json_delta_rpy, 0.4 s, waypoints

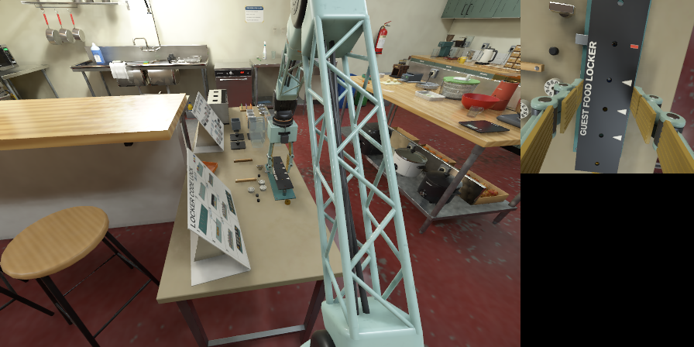R 758 -367 76, 0 0 -100, -38 -92 0, 71. Base. Head -31 36. Camera 55 165 680, 69 -41 -59, -51 -86 0

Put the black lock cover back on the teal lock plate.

{"arm": {"position": {"x": 0.5, "y": -0.2, "z": -15.1}, "rotation": {"roll": 0.0, "pitch": -0.1, "yaw": 0.0}, "grip": 0.35}, "base": {"forward": -0.1, "left": -0.1, "turn_left": 0.0}}
